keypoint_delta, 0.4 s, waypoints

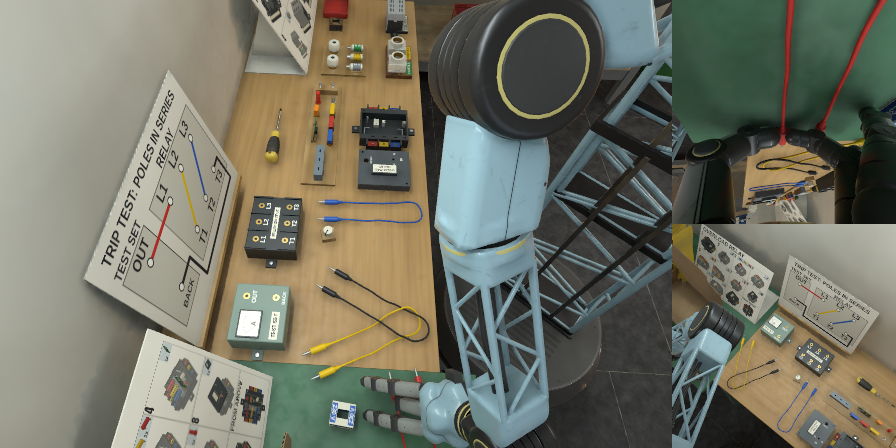R 170 863 165, -23 88 40, -97 -18 -17, 5, tips 0 -17 158, 30 104 172, 0 12 160, -30 104 172. Camera 872, 1 85 53, 100 -1 0

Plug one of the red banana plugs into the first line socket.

R500490500496499499505501501t500513493i500494503m500479486r500492503
